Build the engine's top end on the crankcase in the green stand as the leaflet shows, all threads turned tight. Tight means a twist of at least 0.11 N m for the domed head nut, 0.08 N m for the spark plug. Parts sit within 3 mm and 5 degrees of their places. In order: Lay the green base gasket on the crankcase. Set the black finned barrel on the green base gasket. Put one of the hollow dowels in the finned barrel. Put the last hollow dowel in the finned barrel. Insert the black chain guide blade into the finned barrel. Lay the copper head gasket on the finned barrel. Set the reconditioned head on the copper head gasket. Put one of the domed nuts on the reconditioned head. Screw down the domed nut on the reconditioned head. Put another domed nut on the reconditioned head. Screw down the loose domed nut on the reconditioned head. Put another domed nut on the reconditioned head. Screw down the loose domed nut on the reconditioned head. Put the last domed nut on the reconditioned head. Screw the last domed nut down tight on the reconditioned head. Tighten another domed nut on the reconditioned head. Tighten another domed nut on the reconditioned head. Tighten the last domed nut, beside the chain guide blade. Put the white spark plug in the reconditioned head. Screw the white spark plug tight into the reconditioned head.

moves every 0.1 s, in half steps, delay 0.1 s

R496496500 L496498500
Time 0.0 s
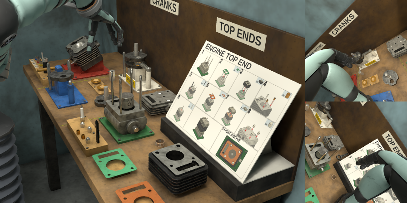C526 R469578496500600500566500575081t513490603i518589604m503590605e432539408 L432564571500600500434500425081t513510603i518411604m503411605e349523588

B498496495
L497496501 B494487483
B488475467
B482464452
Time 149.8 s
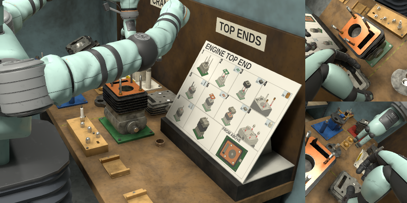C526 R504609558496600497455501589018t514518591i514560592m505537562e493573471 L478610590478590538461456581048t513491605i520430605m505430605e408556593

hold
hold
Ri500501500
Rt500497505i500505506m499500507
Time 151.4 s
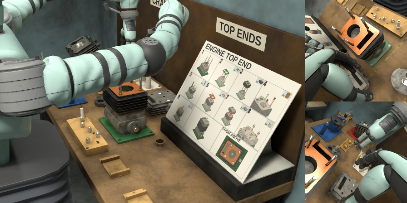C526 R502607555495600502455496589081t513491604i520588605m505588605e500575463 L478610590480590539464456583048t513491605i520430605m505430605e408556593

R481476424523498512500t500505500i500495500m500496500 L513508494501530498500t500493499i500504499m500504499
R479476425524500510500i500496500m500496500 L515510495501534498500t500500499i500501500m500501500
R478476427522500509500t500503500i500497500m500496500 L514510497500536500500t500501500
R479474428521498511500t500504500i500496500m500495500 L514510497500536500500t500502500i500500501
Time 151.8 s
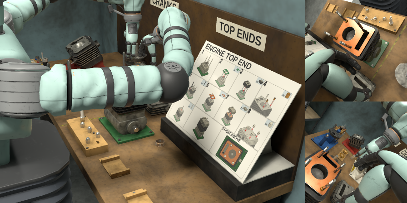C526 R498603539488597520456477587071t513498605i520581606m505583605e511582441 L481613589490590543483456588040t513486604i520434605m505434605e412557592

R482476427521498511500t500504500m500495500 L515510495501536498500i500501500m500501500
R483478430522500509500t500504500i501497500m500495500 L516510493499536497500m500501500
R485482445518500509500t500504500i501496500m500495500 L513510494498536499500t500495500i500503500m500502500
R489486462510498506500t500504500m500495500 L513512494500534500500t500498500i500501500
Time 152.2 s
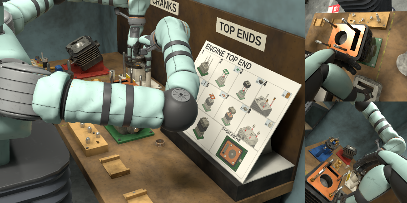C526 R494598525482592536458460582062t513503605i520577606m505577605e513589422 L485616588502590543508457590041t513488604i520434605m505434605e417558590

R494492480505498503500i500496500 L514512497500534500500t500494500i500503500m500503500
Rt500503500i499499500 L515510498500536500500t500501500i500501500m501500500
Rt500501500i500499500 L514510500501536498500t500501500m500501500
Rt500503500i500499500m500498500 L514510497501536498500t500501500i500501500
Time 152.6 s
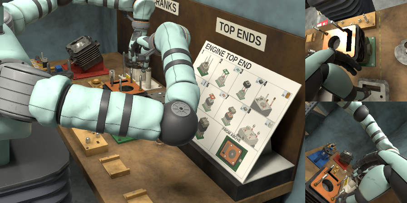C526 R493596520480589540459455579054t513506605i520573606m505572605e513592416 L489619588514590540532457585035t513484604i520436606m505436605e422559588

R497496498t500508500i500496500m500495500 L514510497498536499500
Rt500499500i500499500m500500499 L514510497498536499500t500499500m500502500
Rm500502500 L514510497500536500500t500495500i500503500
L514510497500536500500t500498500i500501500m500502500
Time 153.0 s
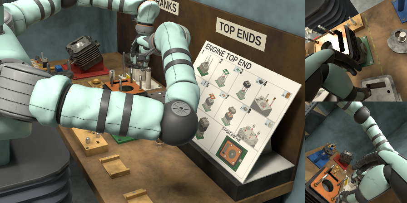C526 R493596520479589540459455579047t513511605i520570606m505569605e513591416 L493622587525591534554458573035t513485604i520437606m505437605e426560586

Ri500501500 L517510496500534500500t500494499i500504499m500503499
L515512498501534498500t500501500i500501500m500500501
L514518497501536498500t500501500m500501500
L511528498500534500500i500499500
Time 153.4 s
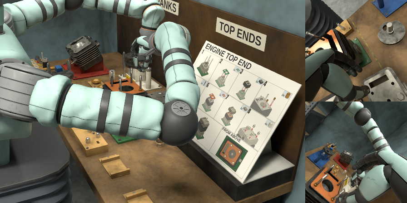C526 R493596520479589540459455579053t513507605i520572606m505572605e513591416 L498625587533591526572458555028t513481604i520440605m505439605e431562583

L507550497500524500500
L499570494500514500500
L493574496
L493572496
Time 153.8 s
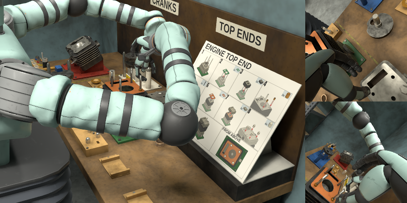C526 R493596520479589540459455579053t513507605i520572606m505572605e513591416 L500636586537591519581458541030t513482604i520439605m505439605e434568581

L493558496
L493540496
L495518497
L497502498
